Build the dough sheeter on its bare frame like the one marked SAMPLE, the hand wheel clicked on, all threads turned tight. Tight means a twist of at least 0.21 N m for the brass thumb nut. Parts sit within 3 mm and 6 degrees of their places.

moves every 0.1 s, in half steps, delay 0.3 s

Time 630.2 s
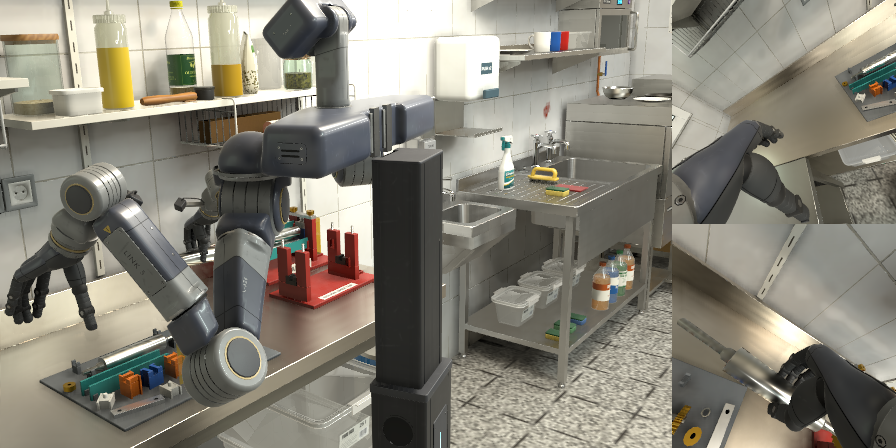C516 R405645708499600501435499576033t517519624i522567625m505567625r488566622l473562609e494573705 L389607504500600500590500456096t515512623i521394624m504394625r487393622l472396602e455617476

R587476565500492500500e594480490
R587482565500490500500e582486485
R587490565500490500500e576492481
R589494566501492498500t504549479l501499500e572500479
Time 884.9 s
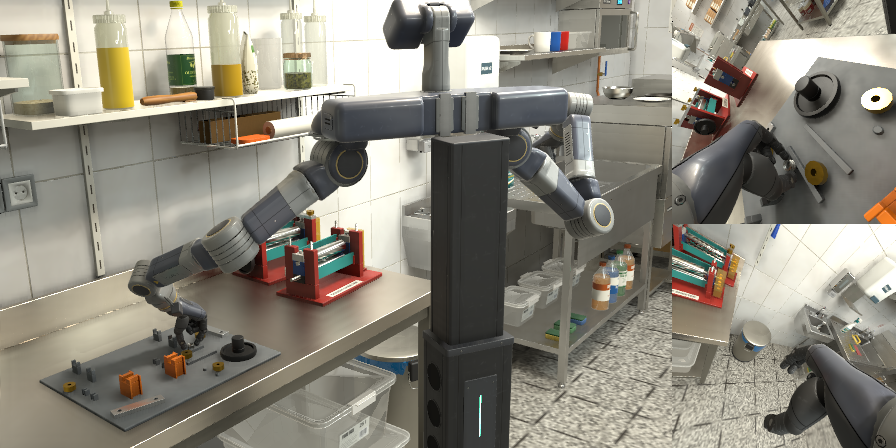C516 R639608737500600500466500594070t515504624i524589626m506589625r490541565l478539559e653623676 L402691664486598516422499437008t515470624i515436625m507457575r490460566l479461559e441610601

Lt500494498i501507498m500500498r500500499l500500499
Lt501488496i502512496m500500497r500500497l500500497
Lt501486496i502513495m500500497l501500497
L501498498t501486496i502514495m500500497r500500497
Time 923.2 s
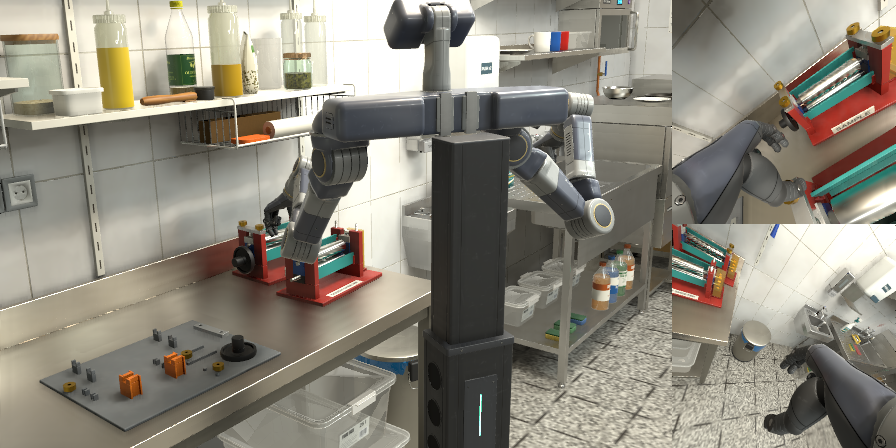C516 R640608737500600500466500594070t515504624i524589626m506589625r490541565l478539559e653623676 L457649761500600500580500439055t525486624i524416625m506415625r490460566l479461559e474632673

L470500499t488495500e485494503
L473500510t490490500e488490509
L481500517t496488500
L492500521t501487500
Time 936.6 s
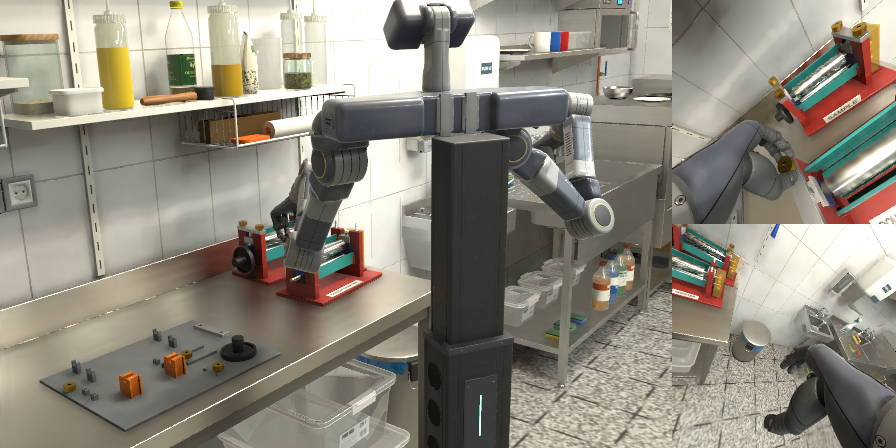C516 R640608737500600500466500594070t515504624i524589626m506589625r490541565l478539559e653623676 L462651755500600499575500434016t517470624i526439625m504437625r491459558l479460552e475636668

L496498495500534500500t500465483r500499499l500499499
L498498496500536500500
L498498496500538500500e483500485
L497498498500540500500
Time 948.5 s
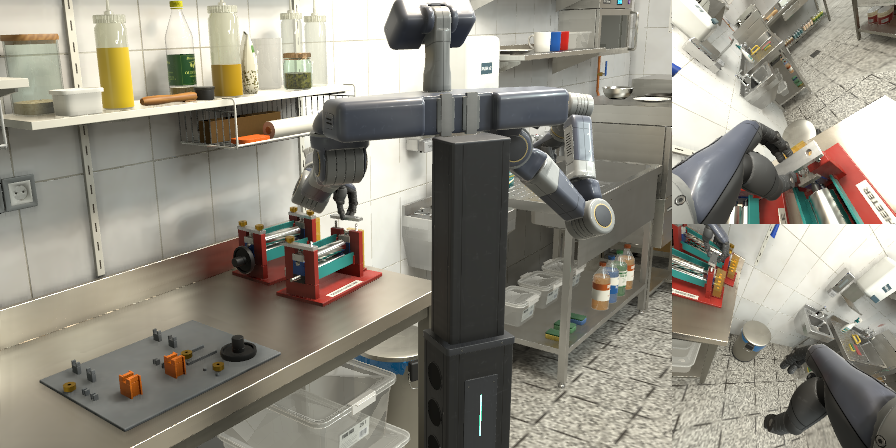C516 R640608737500600500466500594070t515504624i524589626m506589625r490541565l478539559e653623676 L504645795501600501440501420018t515471624i524437626m507437625r490457556l478458551e481605699

L499502497501500503500
L499506497500498504500
L499508497
L498508496
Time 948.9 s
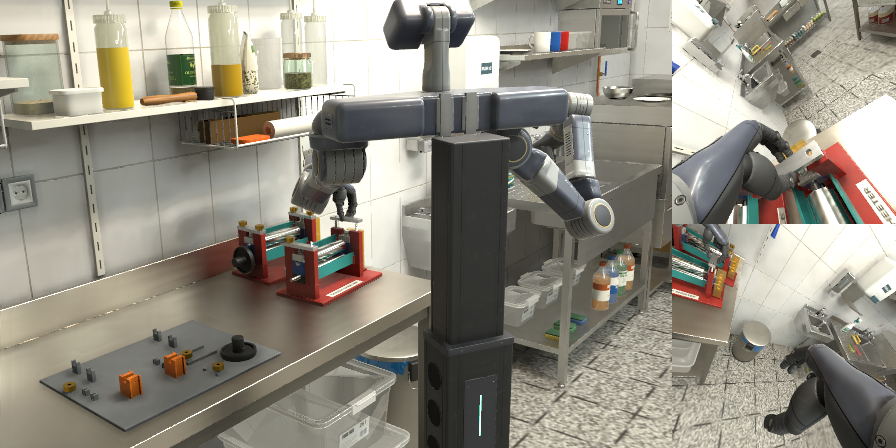C516 R640608737500600500466500594070t515504624i524589626m506589625r490541565l478539559e653623676 L504646795501600501440502420018t515471624i524437626m507437625r490457556l478458551e481606699

L498508496
L500508496
L500508496t503479493m499512495
L498508496
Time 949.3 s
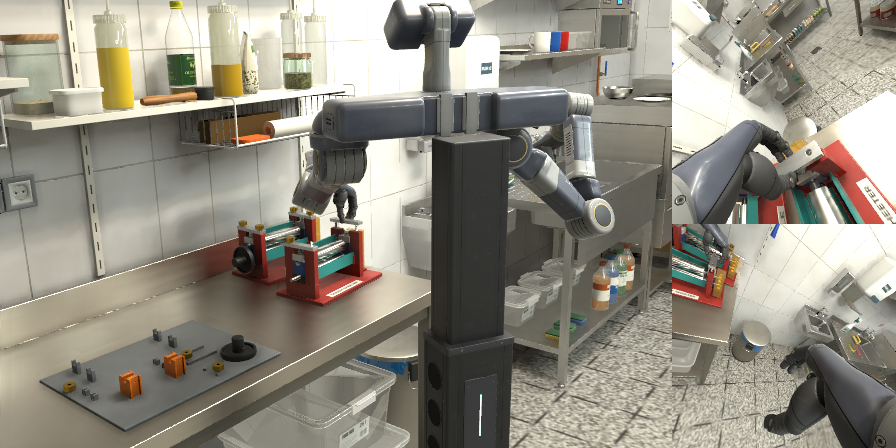C516 R640608737500600500466500594070t515504624i524589626m506589625r490541565l478539559e653623676 L504648795499600501440500420018t515471624i524437626m507437625r490457556l478458551e481606699

L498508496
L500510496
L500510496
L498508496
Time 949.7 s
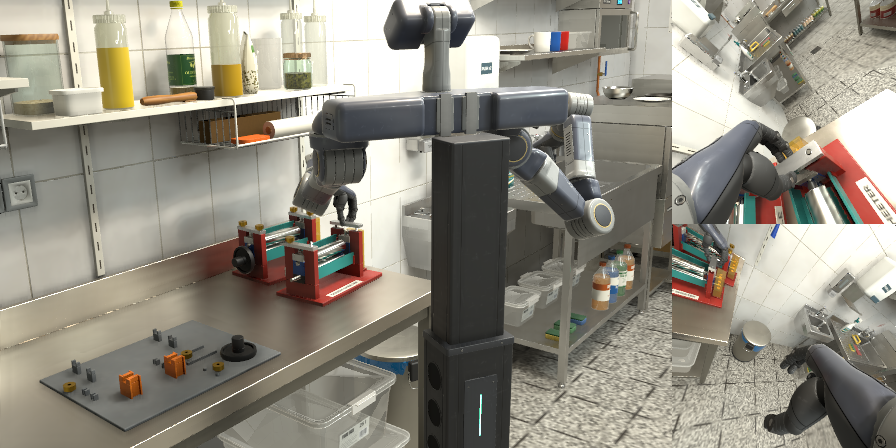C516 R640608737500600500466500594070t515504624i524589626m506589625r490541565l478539559e653623676 L504650795499600501440500420018t516471624i524437626m507437625r490457556l478458551e482606699

L498506496
hold
hold
hold
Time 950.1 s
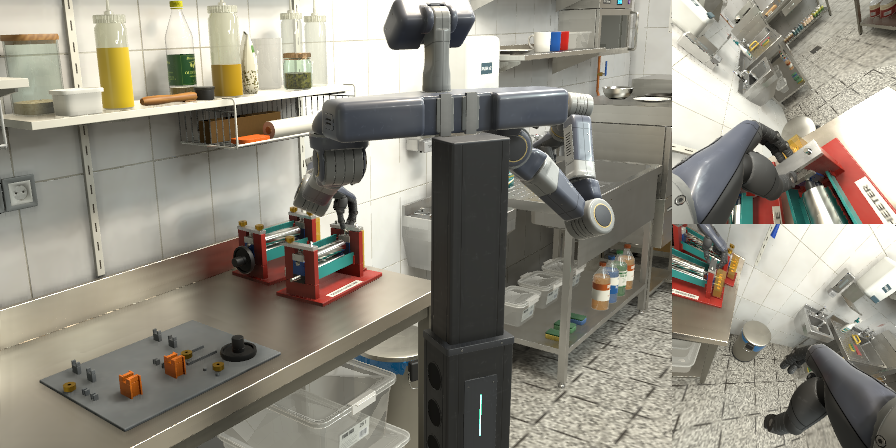C516 R640608737500600500466500594070t515504624i524589626m506589625r490541565l478539559e653623676 L504653795499600501440500420018t516471624i524437626m507438625r490457556l478458551e482607698

Lt501489498i499505499m499506498
Lt499500500i500501500m500501500
Lt500501500i500499500m500499500
Lt500502500i500497500m500497500
Lt500503500i500496500m500496500
Lt500507500i500491500m500491500r500501502l500501501
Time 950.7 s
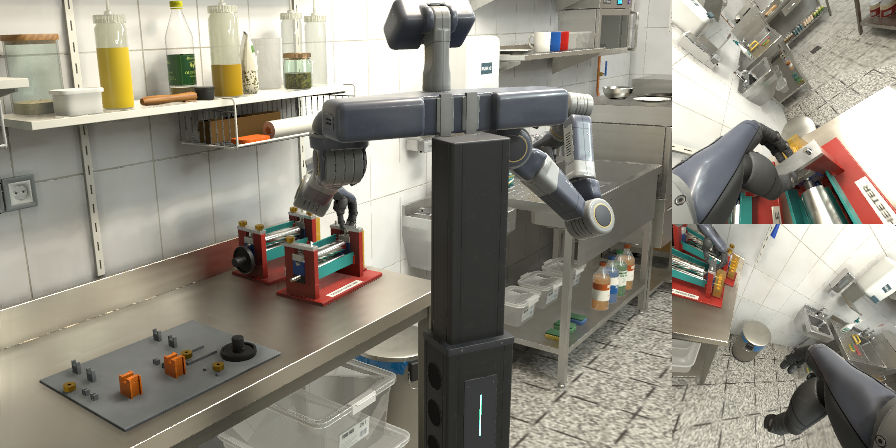C516 R640608737500600500466500594070t515504624i524589626m506589625r490541565l478539559e653623676 L504653795499600501440500420020t516472625i524437626m507437626r490457556l478458551e482607698

Lt500505500m500493500r500503503l501503503
Li500495500r500502506l500502505
Lr500501504
Lr500500503l500500502
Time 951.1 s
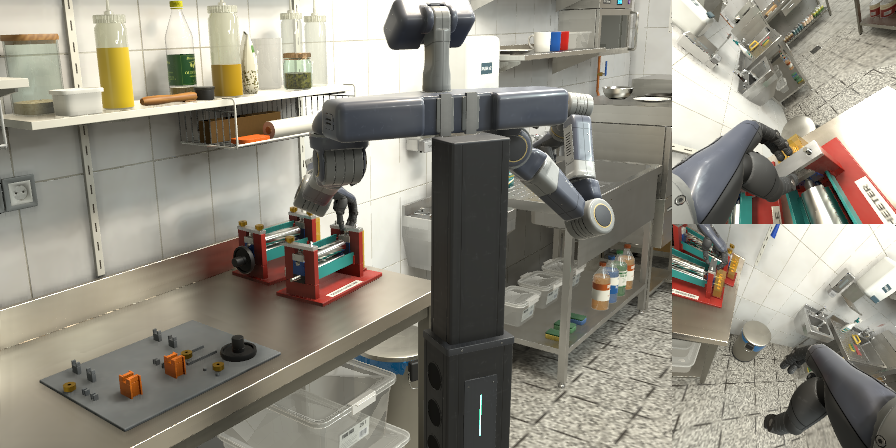C516 R640608737500600500466500594070t515504624i524589626m506589625r490541565l478539559e653623676 L504653795499600501440500420029t515476625i524432626m507432626r490458556l478459551e482607698

Lr500500502l501500502
Lr500500502
L499482497r500500502
L499456497r500500502l500500502
L485442478r500500502e472498493
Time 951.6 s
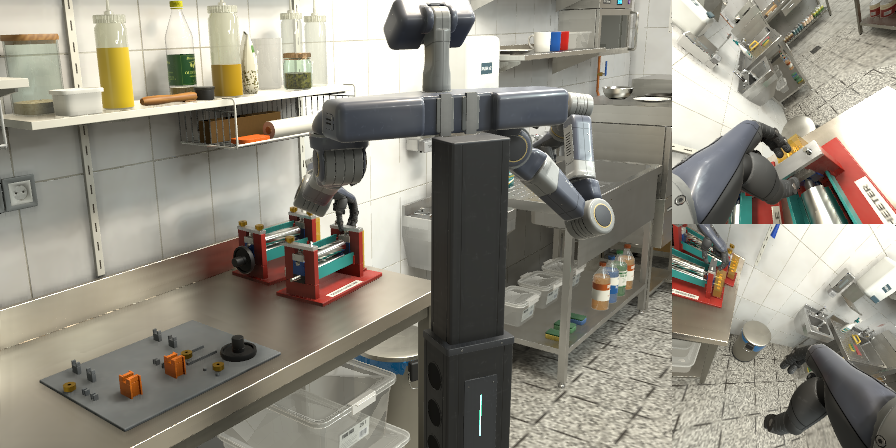C516 R640608737500600500466500594070t515504624i524589626m506589625r490541565l478539559e653623676 L504653795499600501440500420037t515479625i524427626m507428626r490460562l478461556e482607698

L463452444r500500502l500500502
L444472417500502500500
L434488406500504500500
L432498405498504499500
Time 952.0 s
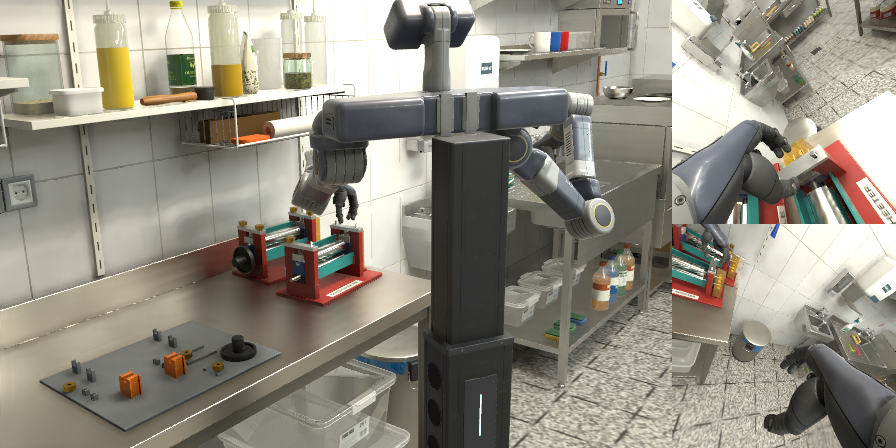C516 R640608737500600500466500594070t515504624i524589626m506589625r490541565l478539559e653623676 L503646794499600501441500420037t515479625i524427626m507428626r490460565l479461558e479607698

L435504405498504499500
L437506406498506499500
L436508407497506501500
L434510406497506501500
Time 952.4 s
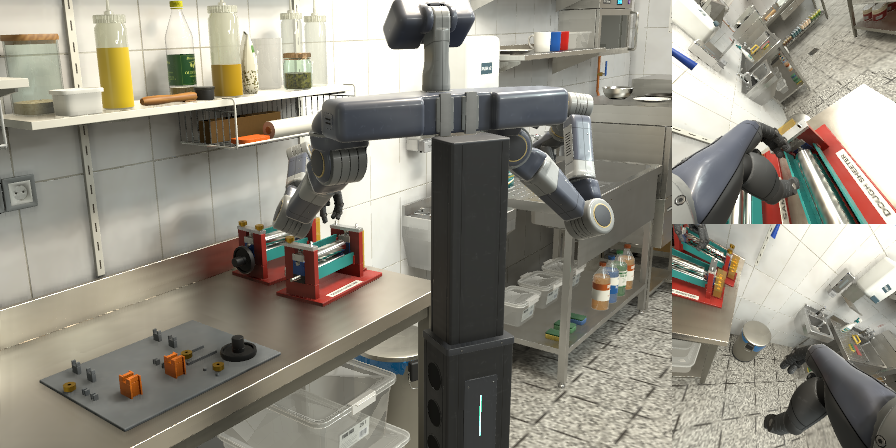C516 R640608737500600500466500594070t515504624i524589626m506589625r490541565l478539559e653623676 L490642776499600502439501421037t515479625i524427626m507428626r490460566l479461559e468619684

L435512405498506499500
L434514406498506499500e486528436
L434514406498506499500e487524439
L434514406498506499500
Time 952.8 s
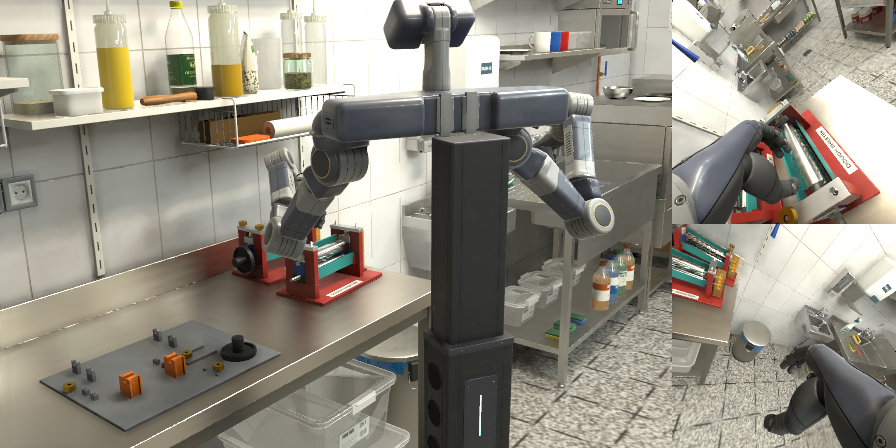C516 R640608737500600500466500594070t515504624i524589626m506589625r490541565l478539559e653623676 L476644756499600501436500423037t515479625i524427626m507428626r490460566l479461559e463629670

L434516406498506499500
L434516406498506499500
L436518407498506499500
L436520407498508499500
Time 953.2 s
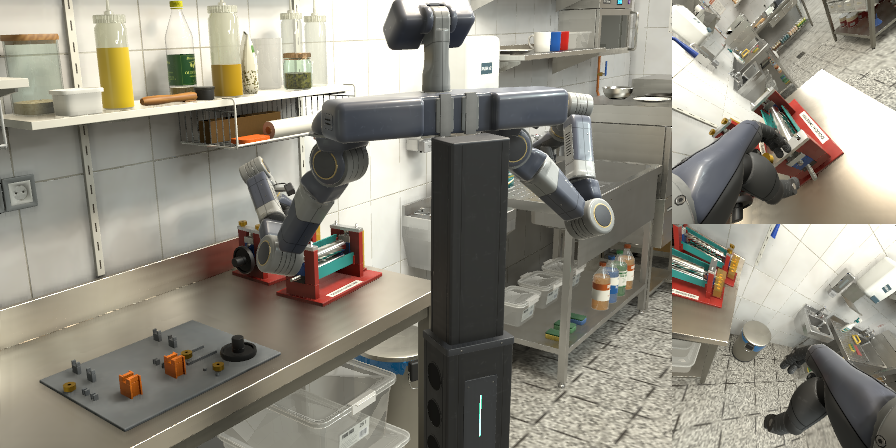C516 R640608737500600500466500594070t515504624i524589626m506589625r490541565l478539559e653623676 L462647736499600501433500426037t515479625i524427626m507428626r490460566l479461559e461635656

L435520409499508502500
L435520409499506502500e492502454
L437520410498506499500e480494442
L438522408498506499500e472486433
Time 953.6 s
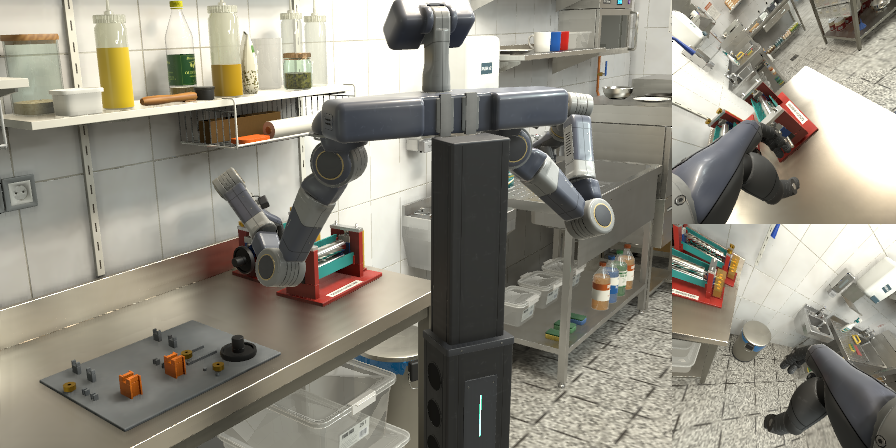C516 R640608737500600500466500594070t515504624i524589626m506589625r490541565l478539559e653623676 L448650716500600501430501429037t515479625i524427626m507428626r490460566l479461559e462638645

L438524408e472482428
L437526410500504500500e472476428
L437526410500506500500e471470427
L438528411498506499500e476470438
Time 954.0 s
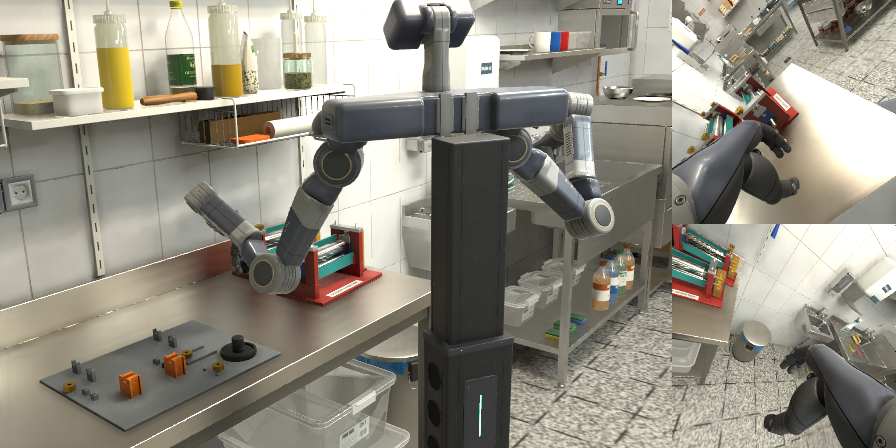C516 R640608737500600500466500594070t515504624i524589626m506589625r490541565l478539559e653623676 L434655697500600501426500432037t515479625i524427626m507428626r490460566l479461559e459638633

L438532411e484476456
L440536412500504500500e489480468
L442540413499504502500
L445546419499504502500
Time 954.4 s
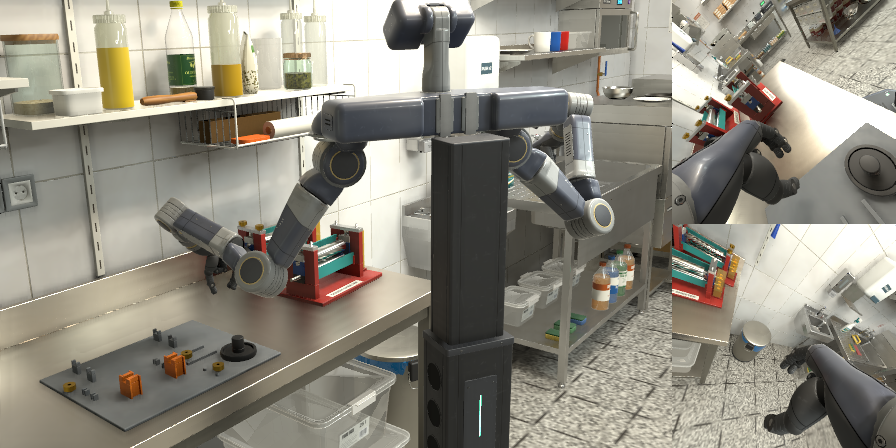C516 R640608737500600500466500594070t515504624i524589626m506589625r490541565l478539559e653623676 L420661678500600500424500435037t515479625i524427626m507428626r490460566l479461559e453632618

L450552427
L463554444
L481552468
L493536489
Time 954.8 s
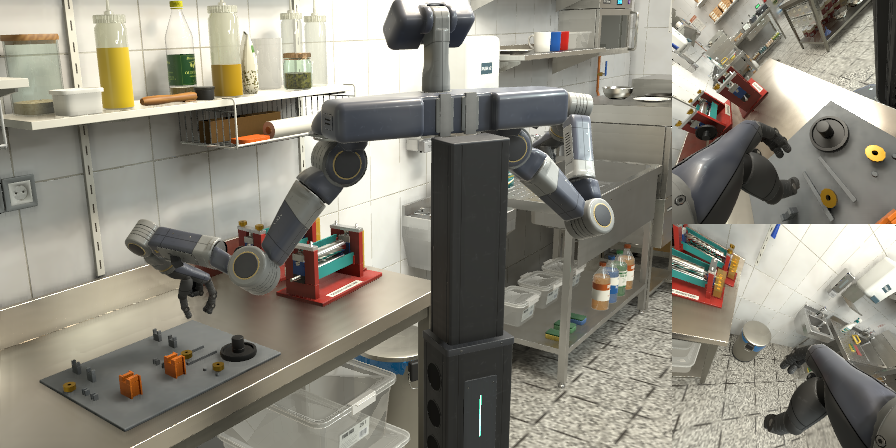C516 R639608737500600500466500594070t515504624i524589626m506589625r490541565l478539559e653623676 L407670660500600500422500437037t515479625i524427626m507428626r490460566l479461559e450628612

L499516497
hold
hold
hold
